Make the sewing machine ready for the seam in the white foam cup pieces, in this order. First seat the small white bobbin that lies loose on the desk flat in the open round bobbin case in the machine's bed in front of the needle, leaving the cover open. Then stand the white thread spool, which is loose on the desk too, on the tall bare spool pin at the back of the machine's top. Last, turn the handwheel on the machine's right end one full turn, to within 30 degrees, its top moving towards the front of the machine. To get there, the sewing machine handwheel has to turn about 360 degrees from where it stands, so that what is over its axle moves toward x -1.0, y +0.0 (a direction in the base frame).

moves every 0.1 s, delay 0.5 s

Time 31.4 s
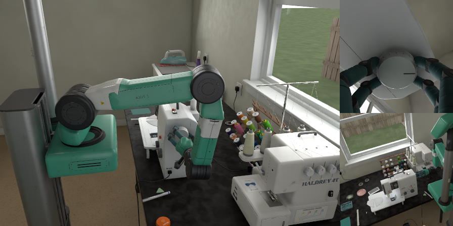C523 R512636517482500598413453484052t519467646i518535646m482534646r482468646e526560456

R501502500510499445500
R501502500510499446500
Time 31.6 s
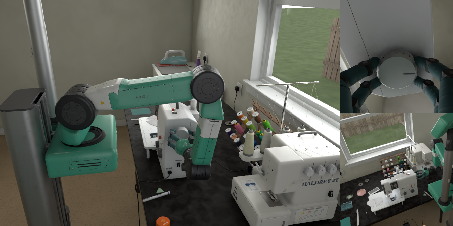C523 R512636517482500598402490482052t519467646i518535646m482533646r482468646e526560456

R502502500510500445500
R502502500510500445500
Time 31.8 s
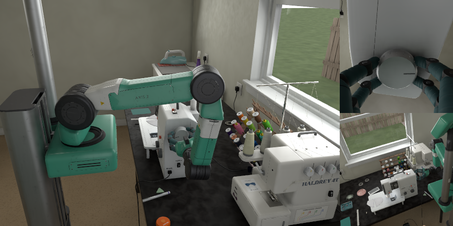C523 R511636517482500598404520482052t519467646i518535646m482534646r482468646e526560456

R502501500509500445500
R502501500509500445500
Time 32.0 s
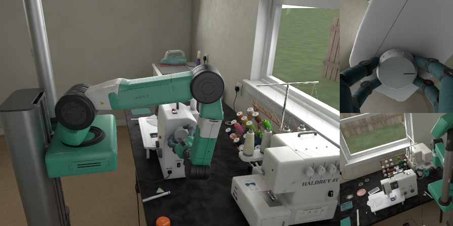C523 R511636517482500598424564486052t519467646i518535646m482533646r482468646e526560455

R503501500510500445500
R503501500510500446500
